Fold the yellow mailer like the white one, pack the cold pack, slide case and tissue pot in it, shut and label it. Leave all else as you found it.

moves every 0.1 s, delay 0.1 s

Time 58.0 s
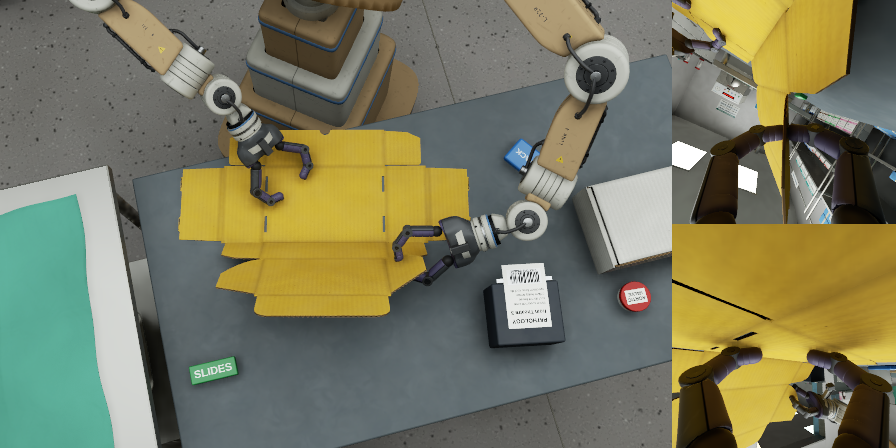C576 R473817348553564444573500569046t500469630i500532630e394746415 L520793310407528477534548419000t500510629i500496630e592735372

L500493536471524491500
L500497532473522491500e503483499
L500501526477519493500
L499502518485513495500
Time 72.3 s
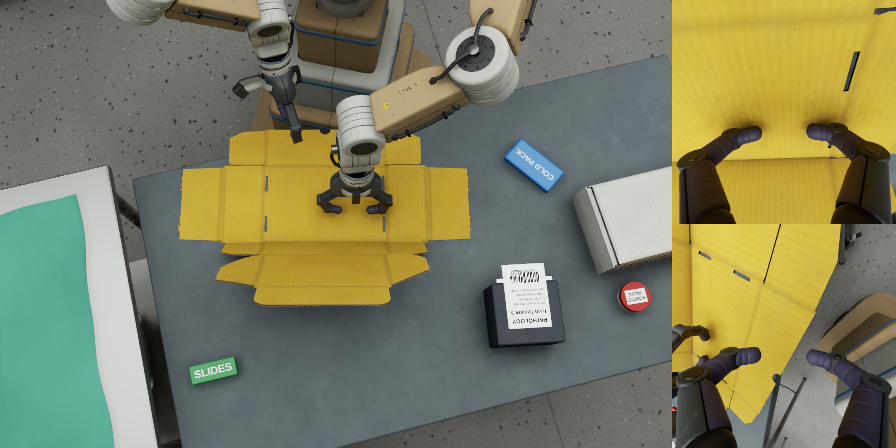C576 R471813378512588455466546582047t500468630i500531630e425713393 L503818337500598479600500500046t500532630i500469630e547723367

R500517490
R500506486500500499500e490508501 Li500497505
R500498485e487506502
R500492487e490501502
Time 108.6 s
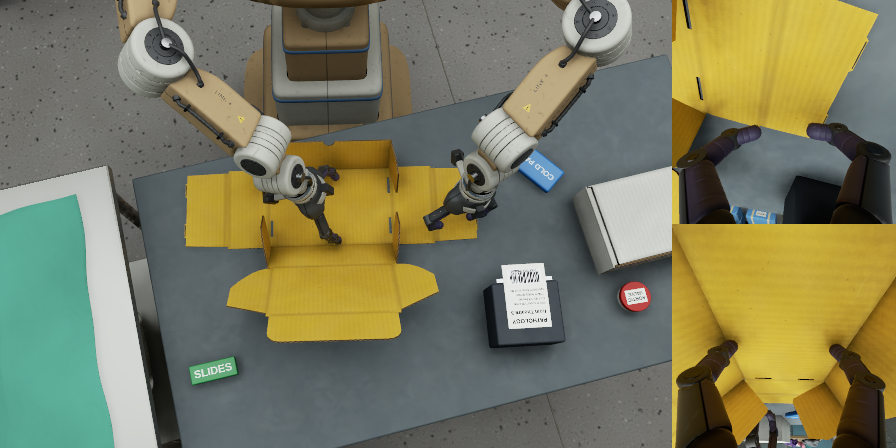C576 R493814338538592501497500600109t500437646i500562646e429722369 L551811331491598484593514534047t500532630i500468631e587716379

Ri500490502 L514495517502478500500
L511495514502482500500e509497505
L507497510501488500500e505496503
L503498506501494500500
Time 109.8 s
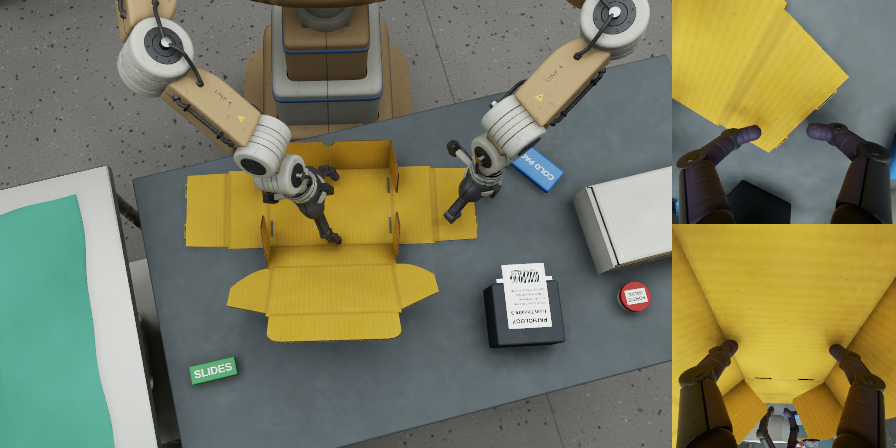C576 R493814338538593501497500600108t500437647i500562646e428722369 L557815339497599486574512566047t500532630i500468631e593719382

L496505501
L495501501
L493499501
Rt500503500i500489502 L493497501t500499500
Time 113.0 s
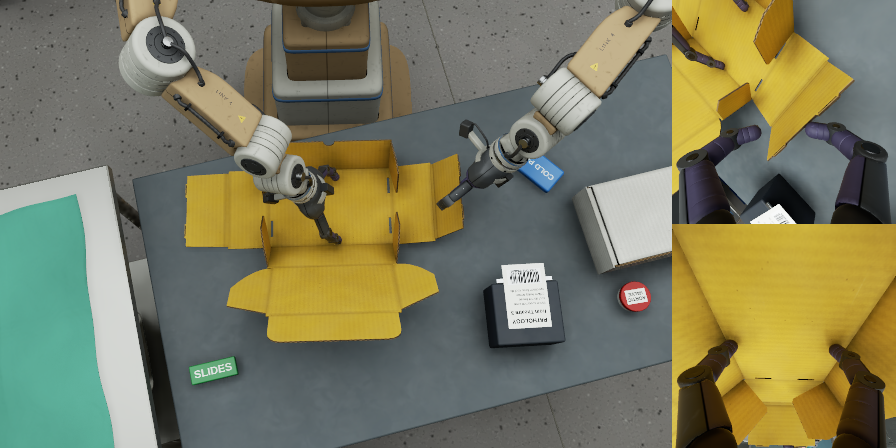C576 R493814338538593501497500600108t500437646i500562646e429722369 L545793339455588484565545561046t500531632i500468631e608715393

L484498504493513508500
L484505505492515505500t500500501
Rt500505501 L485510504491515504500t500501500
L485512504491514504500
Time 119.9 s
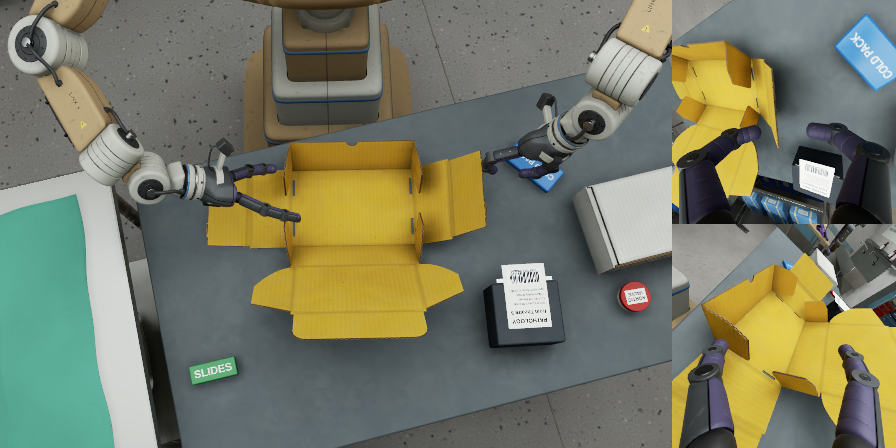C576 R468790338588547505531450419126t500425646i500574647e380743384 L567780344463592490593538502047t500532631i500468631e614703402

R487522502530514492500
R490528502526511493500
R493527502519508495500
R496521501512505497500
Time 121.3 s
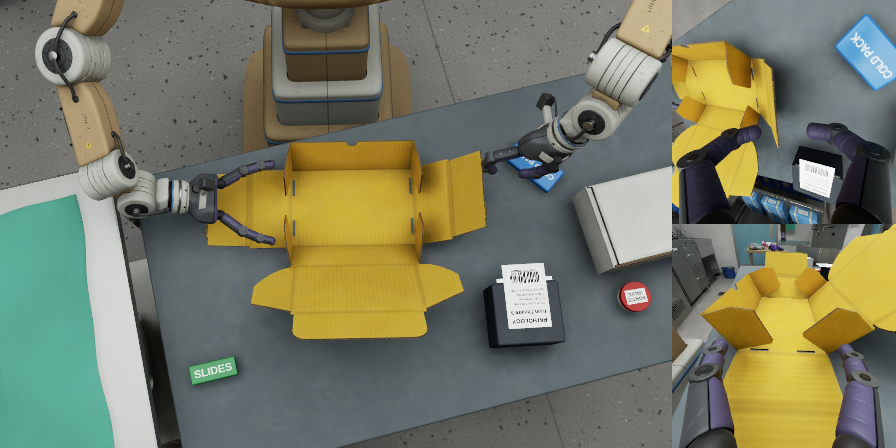C576 R462805338595531503503500400126t500425646i500574647e386753386 L567780344463592490593538502047t500532631i500468631e614703402

hold
Rt500498499i500502499
Rt500491495i500509496
Rt500481488i500519489
Rt500477483i500525484
Rt500480484i500521485
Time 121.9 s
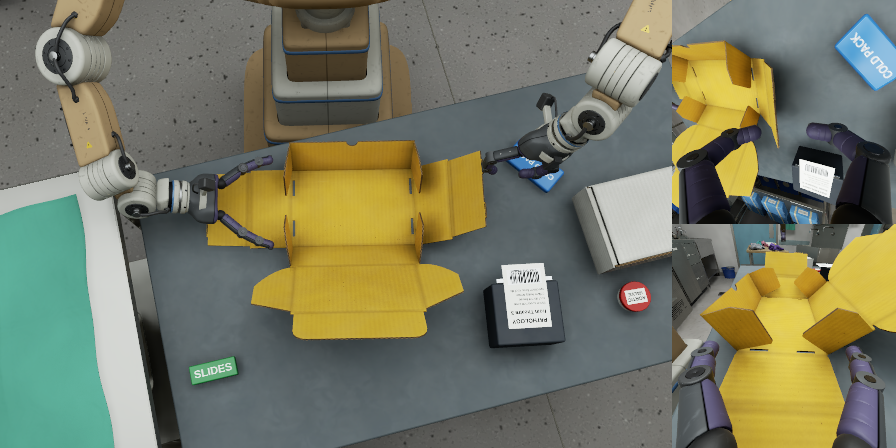C576 R462805338595531503503500400126t500413639i500585641e386753386 L567780344463592490593538502047t500532631i500468631e614703402

Rt500489490
Rt500496496
Rt500500499
hold
R501500502 L502504501500500501500
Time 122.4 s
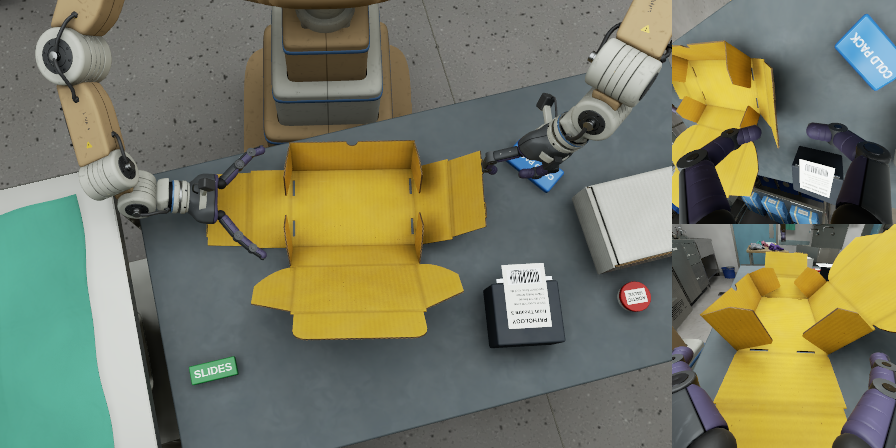C576 R462805338595531503503500400126t500398626i500601630e386753386 L567780344463592490593538502047t500532631i500468631e614703402

R504504502500500499500 L507514500500500503500
R507508502500500497500 L512525499499500505500
R510510501500500497500 L515534498499499507500
R511512501500500497500 L513539497499499507500
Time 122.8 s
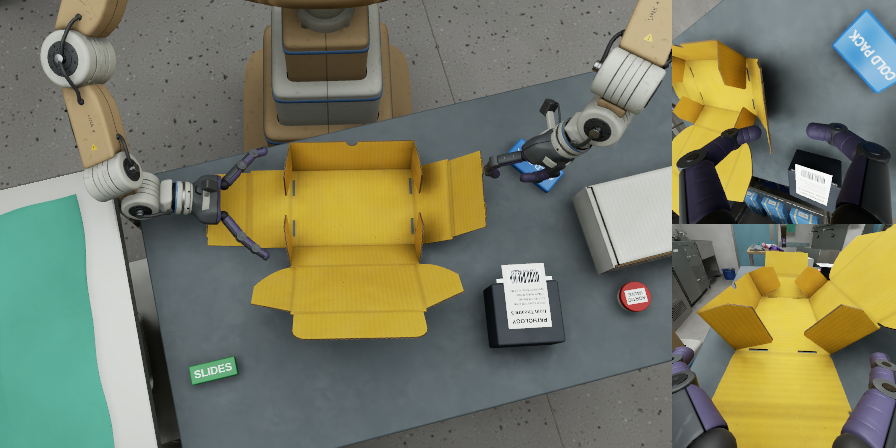C576 R463807338596529503503500400126t500399626i500601630e389754386 L570786344459591489591541502047t500532631i500468631e616707402

R511512501500501497500 L506539497499500506500
R511511502500501497500 L497536497499500504500
R512509502500500497500 L489530497
R512506502500500498500 L489521498
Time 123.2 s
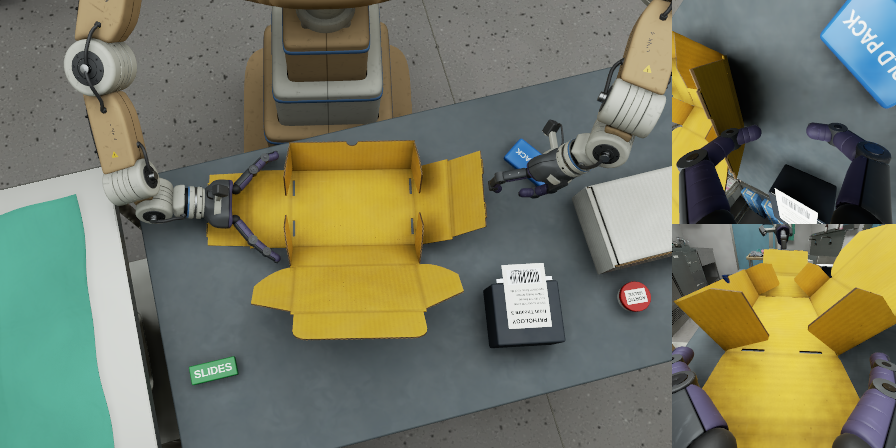C576 R469813338597525503503500400126t500399626i500601630e397757384 L573803342451586489587550502047t500532631i500468631e615717401

R513502502 L493509500
R512500502 L497501501499499500500
R511498502
R507498502
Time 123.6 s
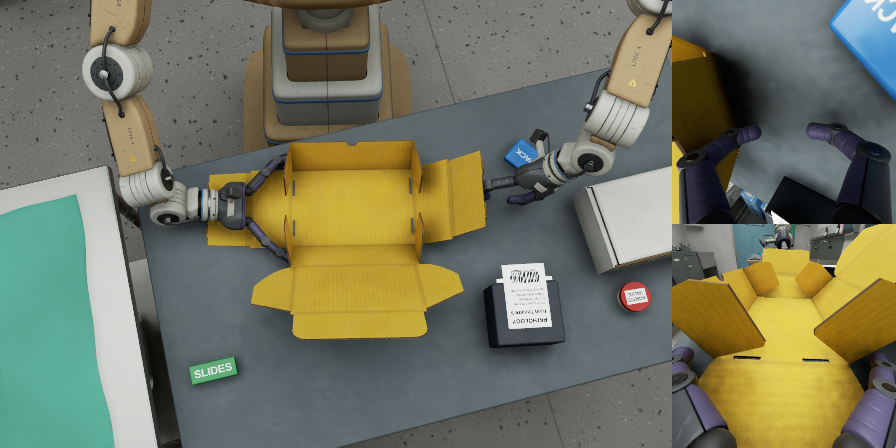C576 R475815338597523503503500400126t500399626i500601630e404759383 L570809341451586488587550502047t500532631i500468631e614720399

hold
Ri500502499
hold
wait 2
Ri500499500
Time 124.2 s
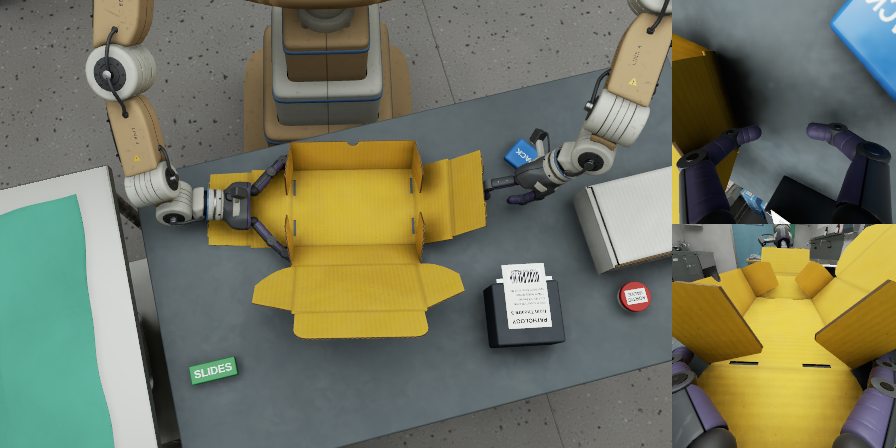C576 R476815338597523503503500400126t500399626i500603628e404759383 L570809341451586488587550502047t500532631i500468631e614720399

R499497503 L499498502
hold
R499498502500500499500
R499498502 L499498501
hold
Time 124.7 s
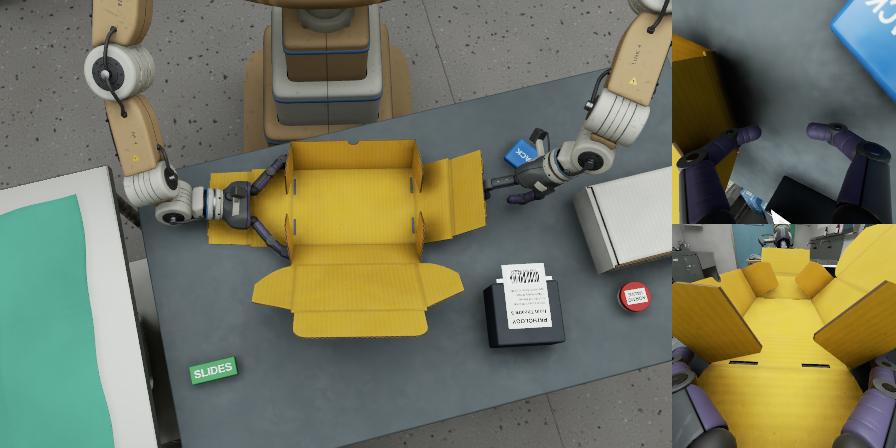C576 R476815338597523503503500400126t500399626i500601630e404759383 L570809341451586488587550502047t500532631i500468631e614720399

Rt500506505i500493504 L498497501
R498497502t500512510i500487508 L490490501
R498496503t500512510i500499500 L482483500e496492496
R497496503t500500499i500498502 L479481500499500500500e496490496
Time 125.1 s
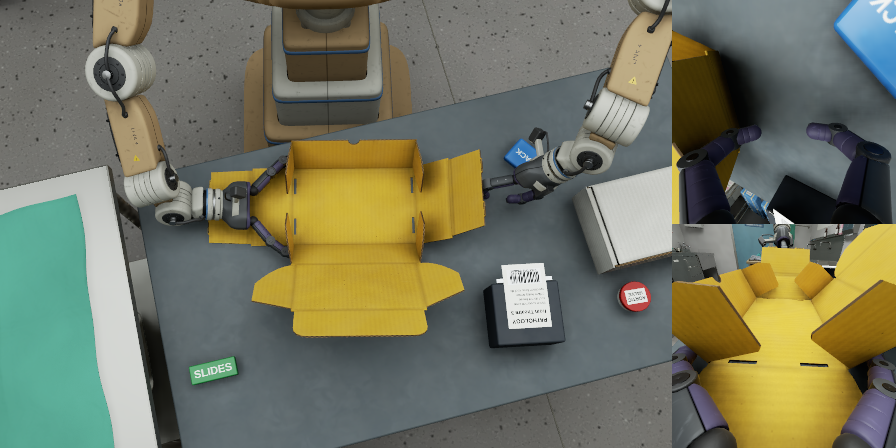C576 R476815338597522503503500400126t500402630i500596632e404759383 L568807341451586488587550502047t500532631i500468631e614720399

R497496503t500499498i500494505 L478480500
R497496502t500505502i500484509 L478480500499499500500
R498497503t500510507i500482509 L478480501i500500499
R498496503t500511508i500483507 L478480500
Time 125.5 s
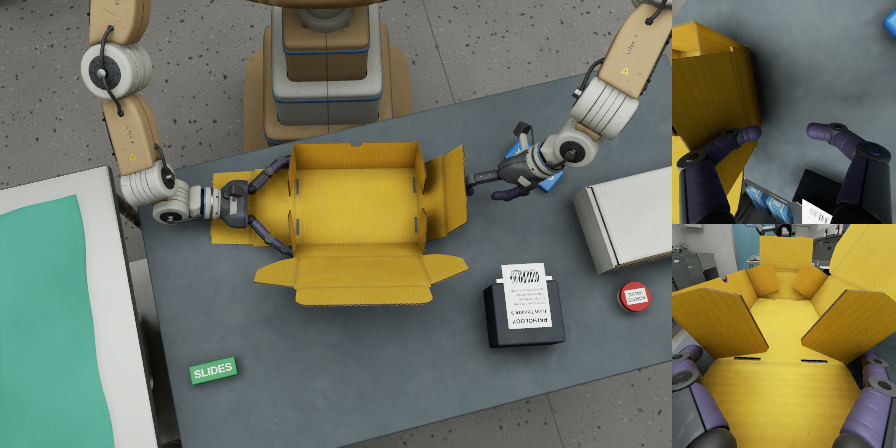C576 R475814339597522503503500400126t500406632i500591637e402759384 L559799341451586486587550502047t500532631i500468631e613716398

R498496503t500508506i500488505 L479482500499500500500i500500499
Rt500507504i500491504 L487488501
R499498502t500513508i500487507
Rt500510506i500492505
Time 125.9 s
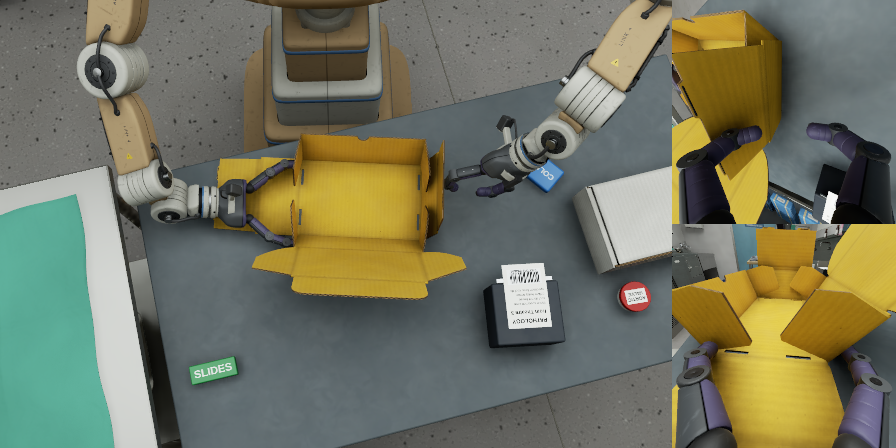C576 R474814339597522503503500400126t500418640i500574644e401759384 L551793340451586485587550502046t500532630i500469630e612713397

Ri500496503 L500499501i500499501
Ri500500501
hold
Rt500486492i500516491
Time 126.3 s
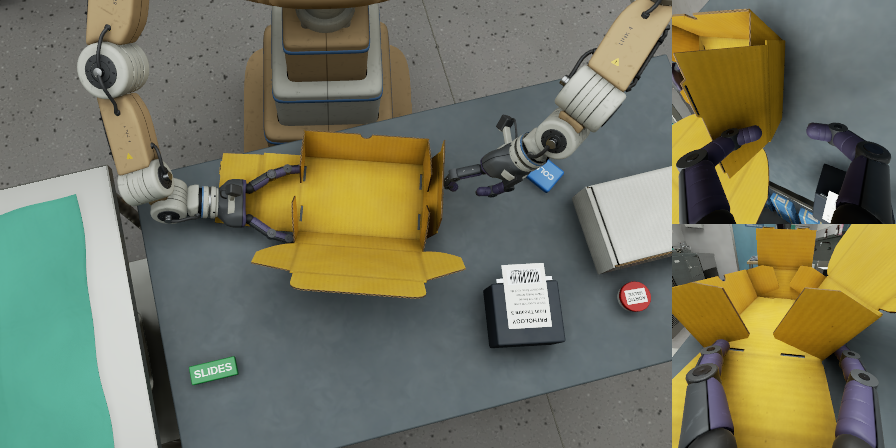C576 R474814339597522503503500400125t500427646i500569648e401759384 L551793340451586485587550502047t500532630i500469631e612713397

Rt500484491i500518490 L499490501
Rt500480488i500522488 L499476501500501499500
Rt500483487i500522487 L496464502498505498500
Rt500487489i500518489 L492457502496509496500
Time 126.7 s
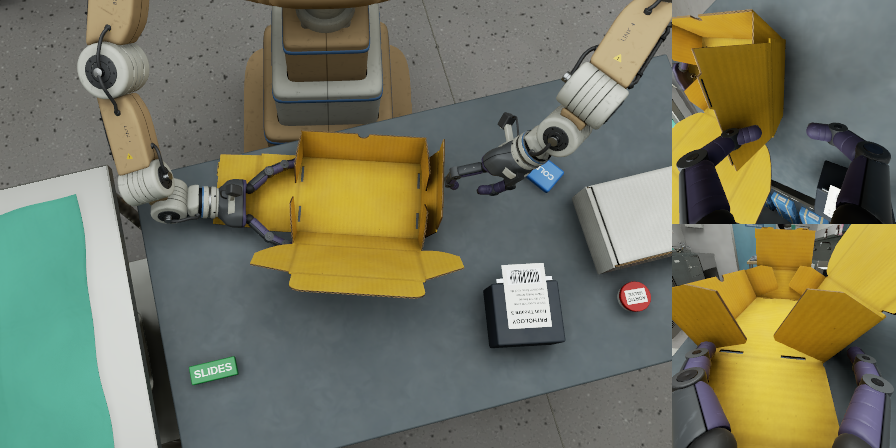C576 R474814339597522503503500400126t500412638i500585640e401759384 L551788340451586485587550502047t500532630i500468631e612711397

Rt500492492 L486459502494515494500e486472492
Ri500505496 L479468503492522492500e479471487
L473477503491527490500
L469484504489532488500
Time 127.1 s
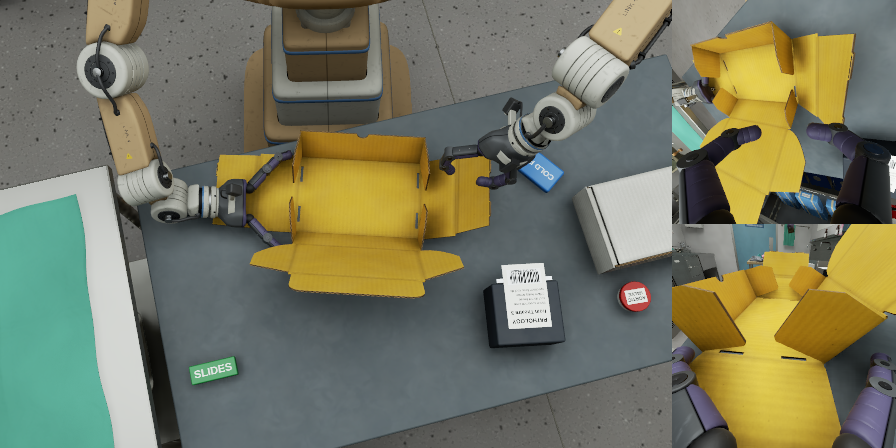C576 R474814339597522503503500400126t500399627i500602629e400759384 L546773341455589488588542479047t500532630i500468631e608700395

L469491504489534488500
L469496504490535489500
R500498504500501500500 L469503504491535490500
R500498505 L469511505492536490500
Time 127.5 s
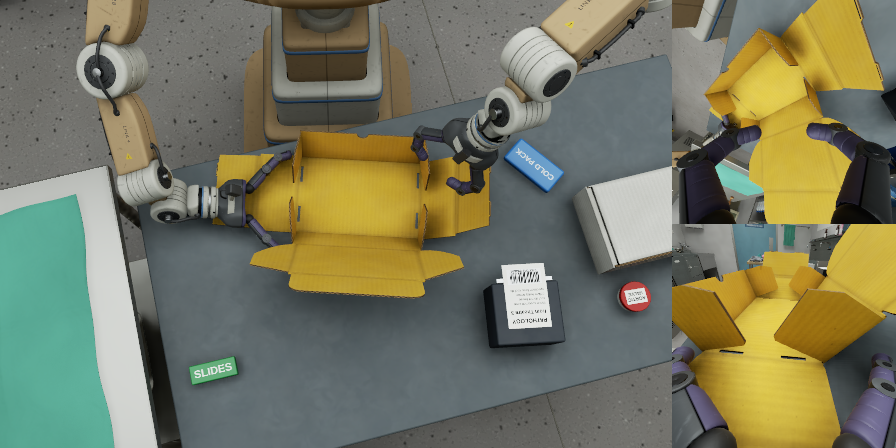C576 R474814339597522503503500400126t500399627i500602629e400759385 L532769342468594494567518428047t500532630i500468631e589690385

R500499506500502500500 L469517504493536490500
R501498506 L469522504494536491500e451500484
R500499507500502500500 L472526504495532492500e454504487
R500499508500502500500 L476532504496528494500
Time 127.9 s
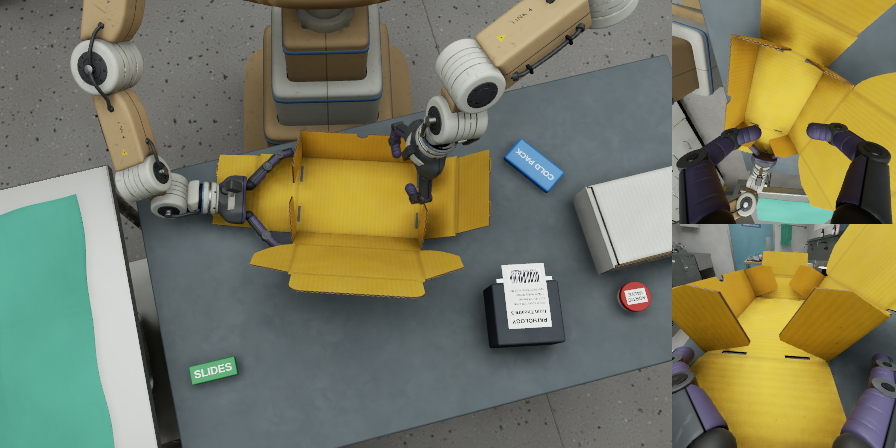C576 R474814340597522501501500400126t500399627i500602629e397761387 L520776343478598499527505404047t500532630i500468631e575690380

R501499509500503500500 L482541503497521495500
R501499509500503500500 L491550502499512497500
R501499509500503500500 L498554502499506499500
R501499509500503500500 L501557502499503500500
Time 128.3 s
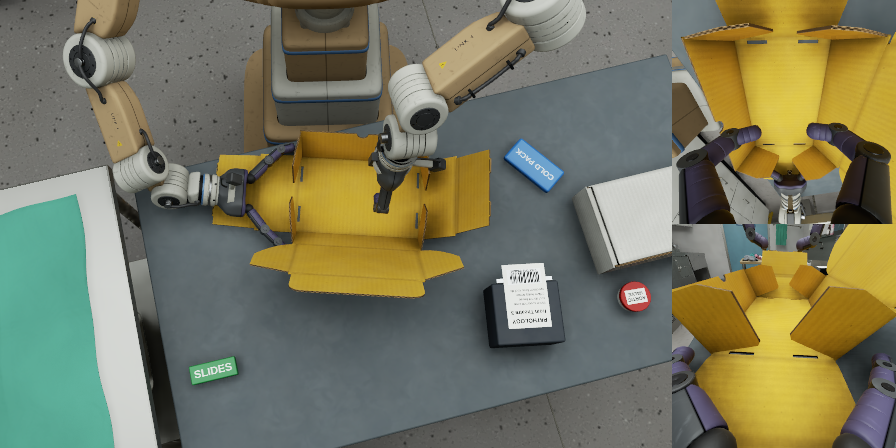C576 R474814343597522497497500400126t500399627i500602629e392764392 L512793344486599501496501400047t500532630i500468631e561698375

R501498507499503500500 L502548501499501500500
R501498505 L501536501
L501525501
L501517501e498518500
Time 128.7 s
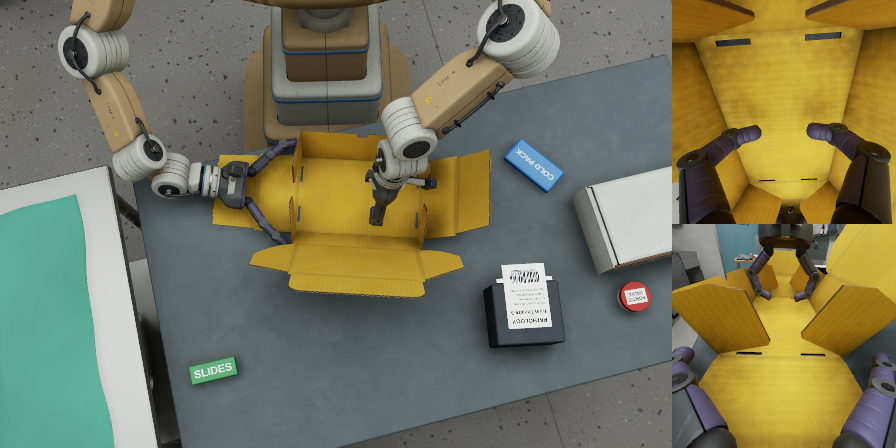C576 R474814346597522493493500400126t500399627i500602629e389767397 L512815344487599502493501400047t500532630i500468631e557713373

L501510501
Li500501501
hold
Li500501502
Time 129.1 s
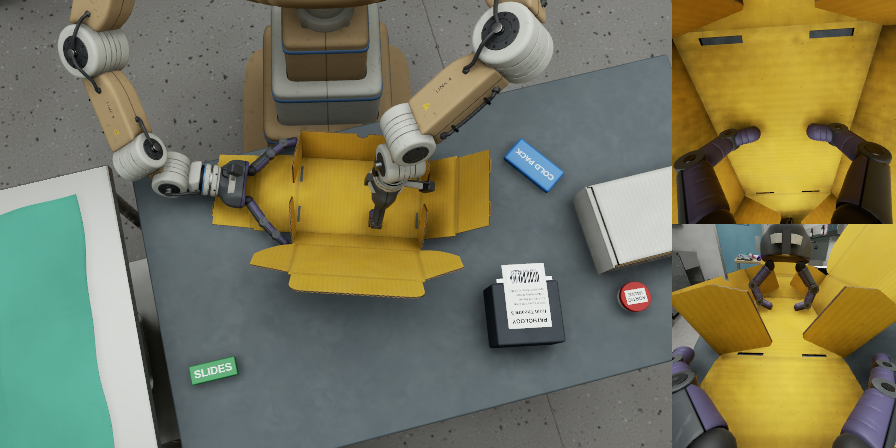C576 R474814346597522493493500400126t500399627i500602629e389767397 L512818344487599501493500400047t500532629i500468629e556717373

hold
Li500502503
hold
R502499500 Lt500501502
Li500502504
Lt500501503
Li500502504
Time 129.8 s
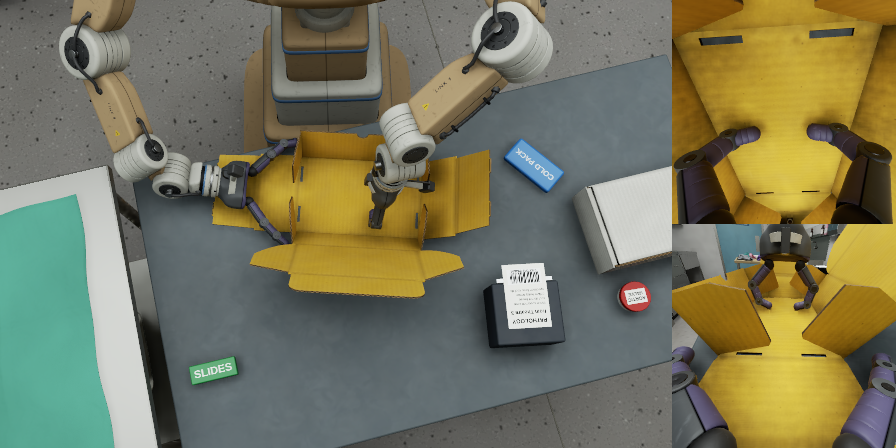C576 R474815346597522493493500400126t500399627i500602629e389767397 L512818344487599501493500400047t500532629i500468629e556717373

Li500502504
hold
R503498501 Li500502504
R506497500
R508496500500499500500
R509495500
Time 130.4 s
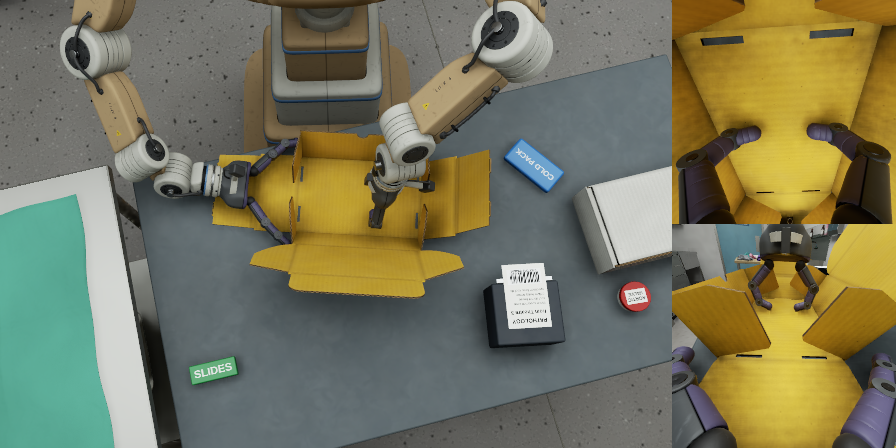C576 R476814346597522493493500400126t500399627i500602629e390767396 L512818344487599501493500400047t500532630i500468630e556717373

R508496501500499500500
R507496501
hold
R502498501
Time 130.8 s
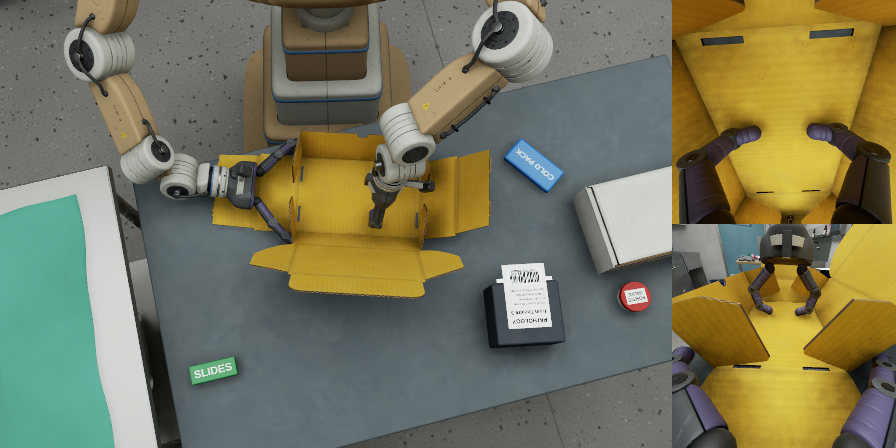C576 R479813346597522494494500400126t500399627i500602629e392767395 L512818344487599501493500400047t500532630i500468630e556717373

hold
hold
Rt500512510i500486508
R500498502i500486509
Rt500512510i500501500
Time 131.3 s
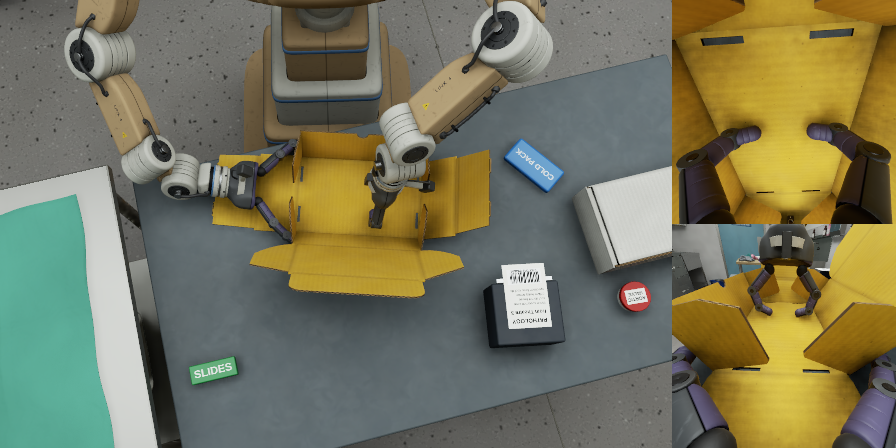C576 R479813345597522494494500400126t500403630i500599631e392767395 L512818344487599501493500400047t500532630i500468630e556717373

R501498502t500500499i500500501 Li500501504
R501498501t500501499i500494504
Rt500506503i500483510
R500498501t500508504i500484509 Lt500500502
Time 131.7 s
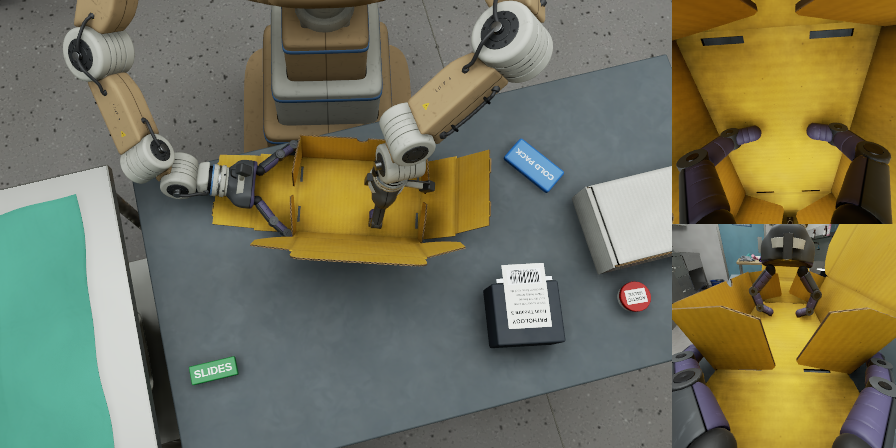C576 R478813346597522494494500400126t500408633i500595634e391767396 L512818344487599501493500400047t500532630i500468630e556716373

R500498502t500509506i500486508
R500499502t500512507i500484507
R501499502t500512507i500485506
Rt500511506
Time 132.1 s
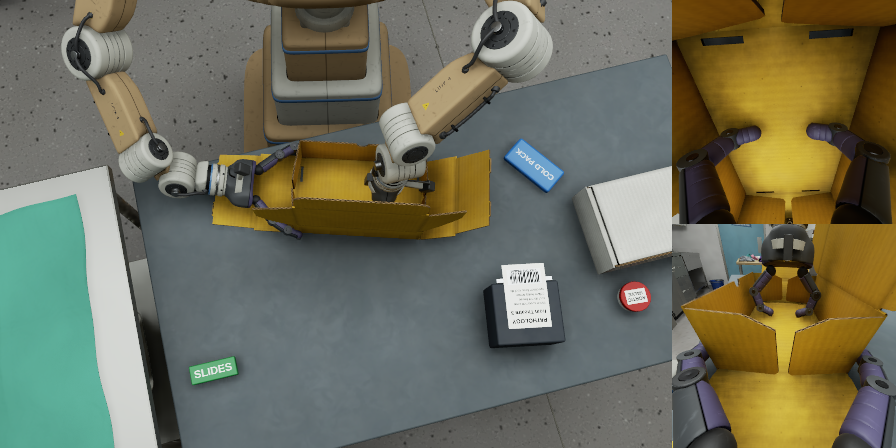C576 R478812346597522494494500400126t500414638i500586639e390767396 L512818344487599501493500400047t500532630i500468631e556716373

Lt500500502
Ri500489505
Ri500488505
Rt500508504
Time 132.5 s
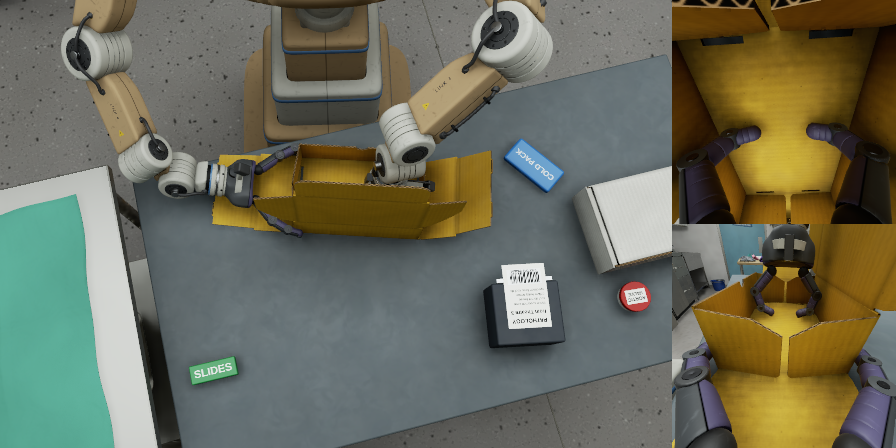C576 R478812346597522495495500400126t500417639i500585639e390767396 L512818344487599501493500400047t500532630i500468631e556716373

L501505502
L501500502t500499501
L501491502
L501478502t500499501i500501502
L502465502500498501500t500501499i500500499
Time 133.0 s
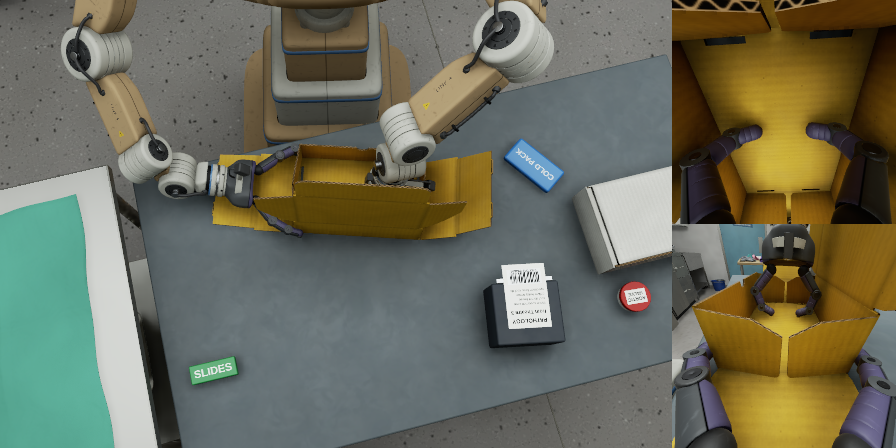C576 R478812346597522495495500400126t500416639i500584639e390767396 L512816344487599501493500400045t500531631i500469634e558713373

R500499502 L507460504500495502500i500500497
L514459506501491503500i500499497
L525463511503485504500
L535469515504479505500
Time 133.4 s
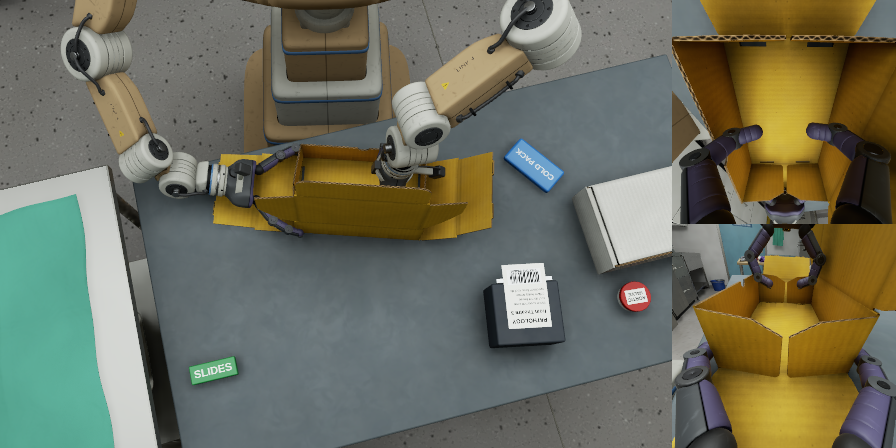C576 R478812346597522495495500400126t500416639i500584639e390768396 L515801345484599500501500400046t500532631i500469631e565705374

L544473517504475506500
L551476519505472507500
L552480518507471508500e561497533
L553483515509470508500e555499537
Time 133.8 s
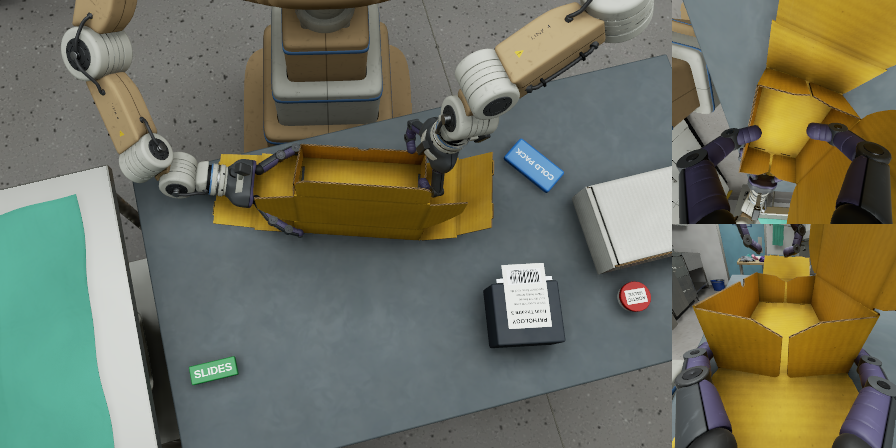C576 R478812346597522495494500400126t500416639i500584639e390767396 L532789352476597498535507407047t500532631i500468631e591700383

L553488507510469508500
L553494498510469509500
L553499489511469509500
Ri500487506 L553504484511469509500
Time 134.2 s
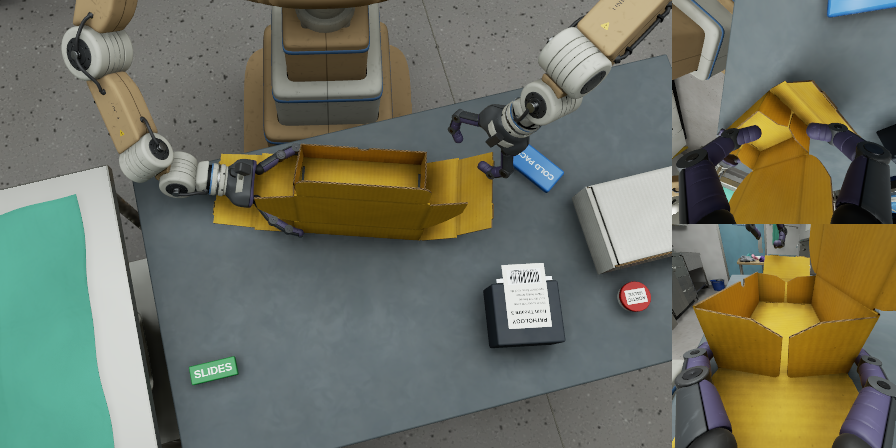C576 R478812346597522495494500400126t500416640i500584639e390767396 L555784354464593496571525434047t500532631i500468631e612702399

L550508481511471508500
L544511480511474508500
L529519483509478506500
L512527487506484504500
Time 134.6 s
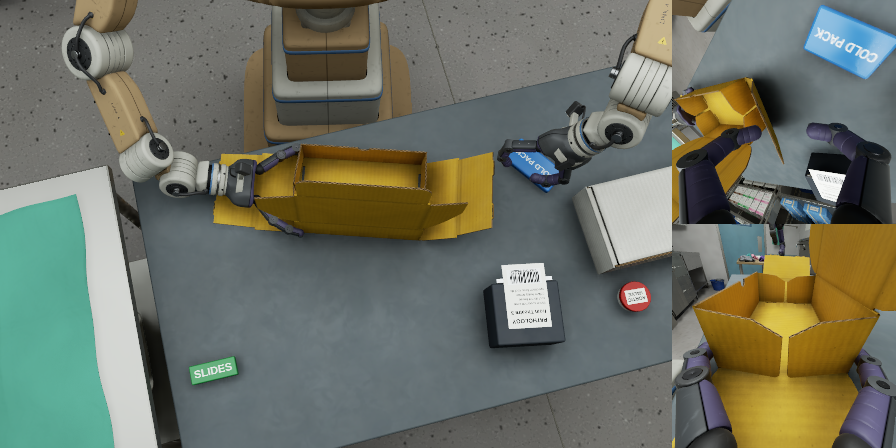C576 R478812346597522494494500400126t500416639i500584639e390767396 L577787346453588494586544475047t500532631i500468631e617708404

L495535491504490503500
L484539494502494502500
L482533497501497500500
L484524498500498500500e491512490
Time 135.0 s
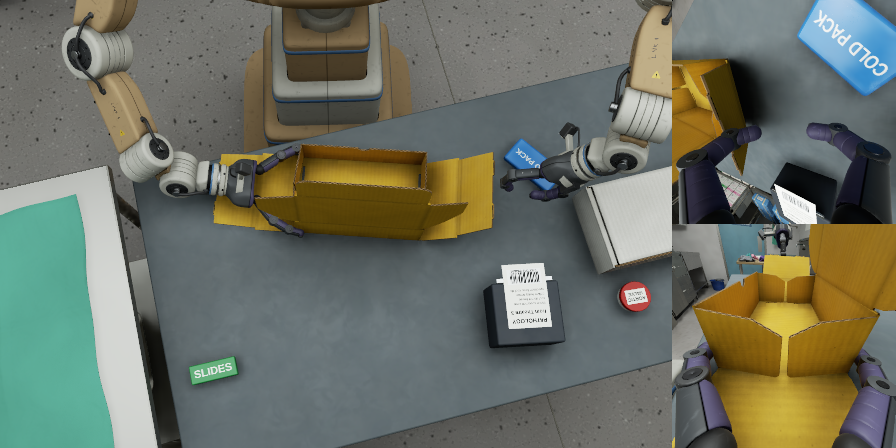C576 R478812346597522494494500400126t500416639i500584639e390767396 L577802342450586493586550494047t500532631i500468631e614717399

L490512499
hold
hold
hold
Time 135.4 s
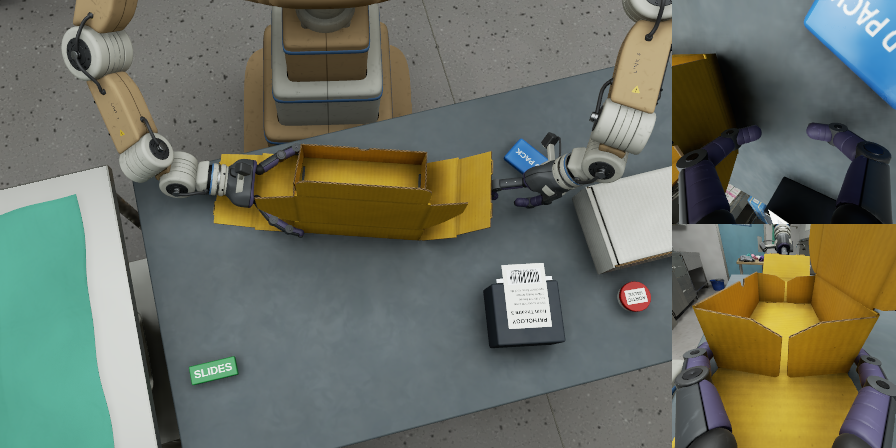C576 R478812346597522494494500400126t500416639i500584639e390767397 L573809341450586492586550495047t500532631i500468631e612720397

L499499500
hold
L492494500
L484486500
L476478501499500500500
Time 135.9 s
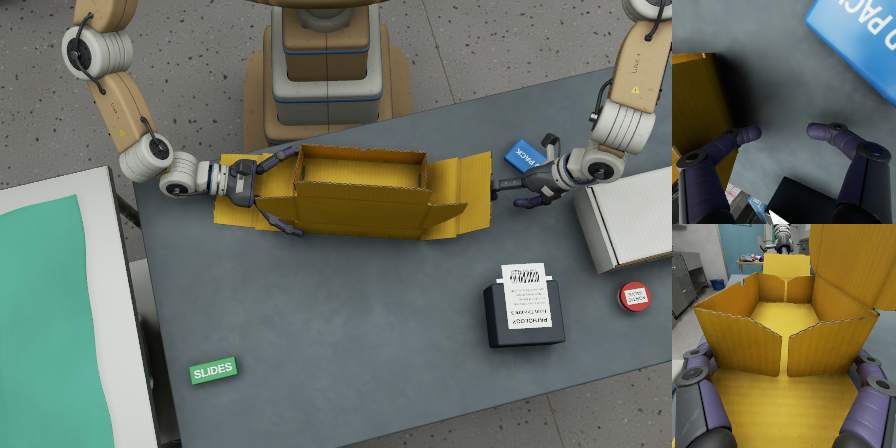C576 R478812346597522494494500400126t500416639i500584639e390767397 L572809340450586492586550495047t500532631i500468631e612720397

L472473502
L469471502499500500500
L468472502499499500500
L465478503499499499500
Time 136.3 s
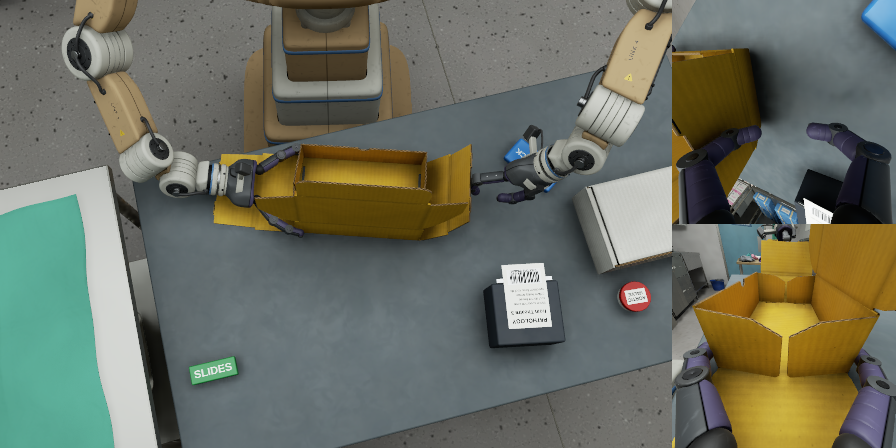C576 R478812346597522494494500400126t500416639i500584639e390767397 L559797340450586490586550495047t500532631i500469631e612715397

L462484503499500499500
L458491503499500499500
L458496503498499498500
L461500503498499497500e481497482
